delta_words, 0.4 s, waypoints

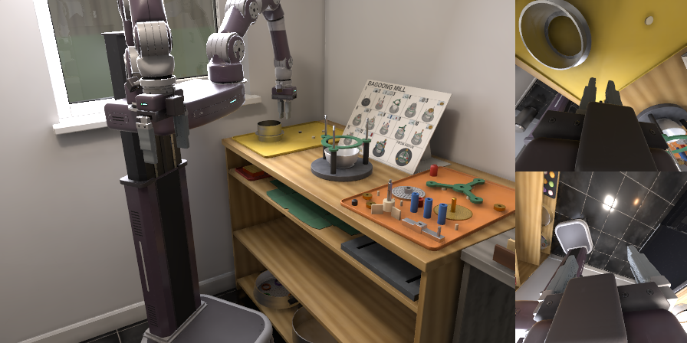R -204 272 855, 0 100 0, -48 0 -88, 94. L 95 440 1781, 0 100 -1, 89 0 -45, 21. Base. Camera 572, -2 36 93, 100 5 0

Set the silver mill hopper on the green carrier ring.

R right 0 L left 24 down 23 away 64 cw 5 B500500500
